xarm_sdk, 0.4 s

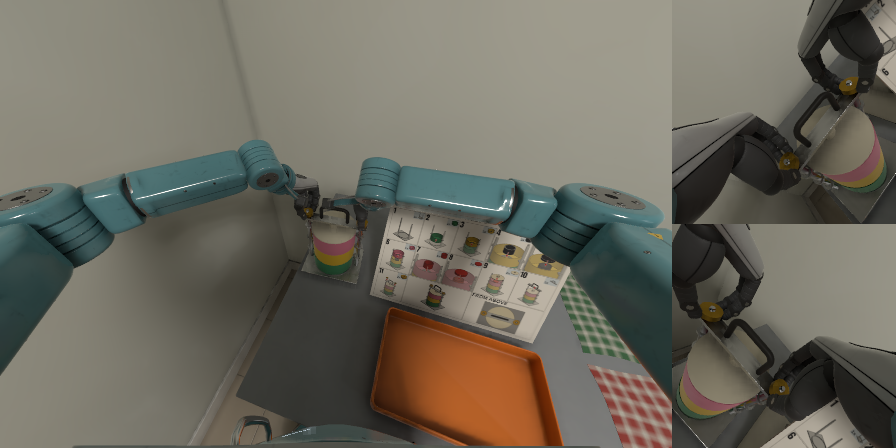R 548 -64 209, 0 0 -100, 99 -11 0, 20, tips 15 27 124, 22 61 125, 5 63 126. L 582 78 210, 1 1 -100, -89 46 0, 21, tips 15 -29 124, 22 -65 125, 4 -64 125. Base. Head 0 46. Camera 135 1 624, 69 0 -72, 0 -100 0
right.set_servo_cartesian([547.6, -63.9, 208.5, 180.0, -0.2, 83.9])
right.set_gripper_position(176)
right.move_thumb(15.2, 27.0, 123.9)
right.move_index(21.7, 60.6, 124.9)
right.move_middle(4.8, 63.2, 125.6)
left.set_servo_cartesian([581.8, 78.0, 210.5, -179.8, 0.5, -117.1])
left.set_gripper_position(183)
left.move_thumb(15.4, -29.1, 123.7)
left.move_index(21.9, -65.4, 125.3)
left.move_middle(3.8, -64.3, 125.1)
base.move(0.0, 0.0, 0.0)
head.move(0.0, 46.0)

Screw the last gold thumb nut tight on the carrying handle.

right.set_servo_cartesian([549.1, -62.0, 208.3, 180.0, -0.1, 82.9])
right.set_gripper_position(42)
right.move_thumb(20.3, 47.7, 117.8)
right.move_index(20.3, 48.9, 120.8)
right.move_middle(4.8, 53.2, 121.7)
left.set_servo_cartesian([580.4, 82.3, 208.6, -180.0, 0.4, -117.1])
left.set_gripper_position(50)
left.move_thumb(20.5, -49.8, 116.8)
left.move_index(20.8, -49.1, 120.1)
left.move_middle(4.0, -60.0, 123.9)
base.move(-0.1, 0.1, 0.0)
head.move(0.2, 46.0)
